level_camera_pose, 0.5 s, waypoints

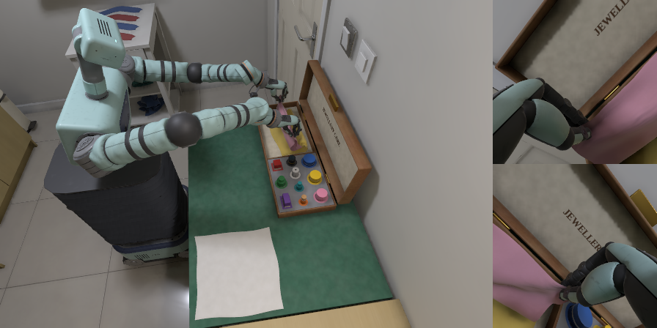R 125 777 720, 25 97 3, 96 -25 12, 0, tips 12 31 105, 18 41 105, 4 41 106. L 99 781 918, 27 96 3, -95 28 -12, 0, tips 12 -27 104, 17 -37 104, 4 -39 105. Base. Camera 883, -5 80 60, 100 7 0
R531694430525597503596475512000t500500500i500500500m500500500 L525695480527596503405528488000t500500500i500500500m500500500 B500500500

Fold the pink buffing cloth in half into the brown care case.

R525699429526597503596474512000t502516495i499491496m500495497 L519699479526596503404526488000t502486496i499507496m500504498
